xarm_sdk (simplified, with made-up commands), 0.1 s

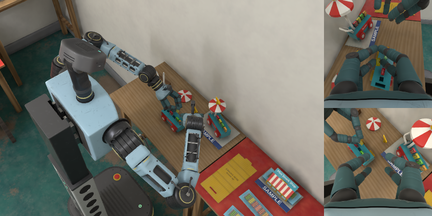R 460 -165 152, 41 49 -77, 77 -64 0, 32, tips 19 -24 131, 19 24 131, -19 24 131, -19 -24 131. L 467 -56 121, 22 -77 -61, -97 -22 -7, 0, tips 19 6 130, 19 -7 130, -19 -11 131, -19 12 131. Base. Camera -230 -840 1578, 35 46 -81, 78 -63 -2
right.set_servo_cartesian([460.1, -165.4, 152.0, 180.0, -39.9, 50.2])
right.set_gripper_position(241)
right.move_thumb(18.6, -24.0, 131.1)
right.move_index(18.6, 23.8, 130.8)
right.move_middle(-18.6, 24.0, 131.3)
right.move_ring(-18.6, -23.6, 130.7)
left.set_servo_cartesian([466.5, -56.3, 120.8, -173.1, -52.4, -83.0])
left.set_gripper_position(0)
left.move_thumb(18.6, 6.0, 130.3)
left.move_index(18.6, -7.1, 130.5)
left.move_middle(-18.6, -10.5, 130.9)
left.move_ring(-18.6, 12.2, 131.1)
base.move(0.0, 0.0, 0.0)

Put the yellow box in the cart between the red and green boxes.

right.set_servo_cartesian([460.2, -165.4, 152.0, 180.0, -39.9, 50.2])
right.move_thumb(18.5, -24.7, 131.1)
right.move_index(18.6, 23.5, 130.7)
right.move_middle(-18.6, 23.4, 130.5)
right.move_ring(-18.6, -23.3, 130.8)
left.set_servo_cartesian([448.1, -58.2, 110.1, -159.6, -49.3, -101.0])
left.move_thumb(18.6, 3.8, 129.8)
left.move_index(18.6, -4.1, 129.1)
left.move_middle(-18.6, -6.2, 129.2)
left.move_ring(-18.6, 6.7, 129.3)
